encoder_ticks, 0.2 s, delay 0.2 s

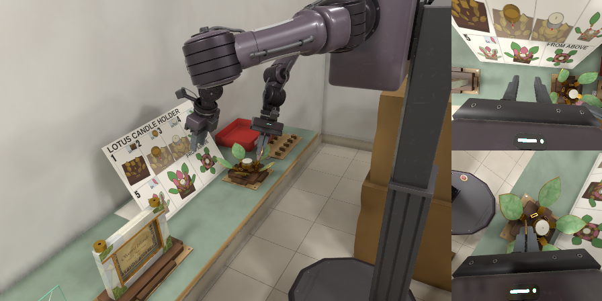R joints 75 27 -119 100 -29 -12 -156, 384 30 94, 6 46 -88, 77 55 34, 2. L joints 85 65 -102 116 -61 -24 -44, 479 259 222, 35 0 -94, 0 -100 0, 30. Torso joints 878. Base. Camera -143 982 713, 51 -71 -48, -84 -54 -9
2896,2353,698,3190,1720,1909,277,2,3020,2783,883,3365,1349,1774,1546,30,878,0,0,2048

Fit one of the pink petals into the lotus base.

2894,2354,696,3191,1727,1905,272,0,3020,2783,883,3364,1349,1774,1546,30,879,0,0,2048
